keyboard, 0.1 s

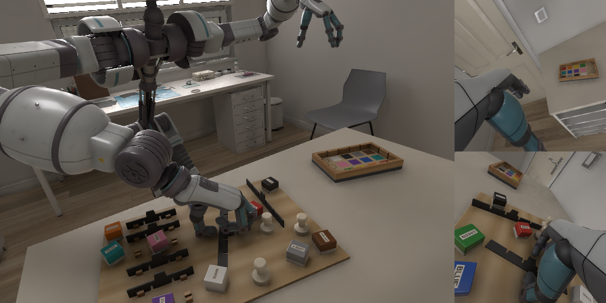R -44 420 431, 5 100 -1, 100 -5 0, 22, tips 24 28 133, 25 88 135, 9 55 93. L 332 101 1063, 0 100 0, -70 0 71, 119, tips 22 14 152, 30 -130 154, 6 -130 154. Camera 425, -4 44 89, 100 10 0

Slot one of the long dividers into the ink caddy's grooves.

R> r1 x1 thumb 0 1 1
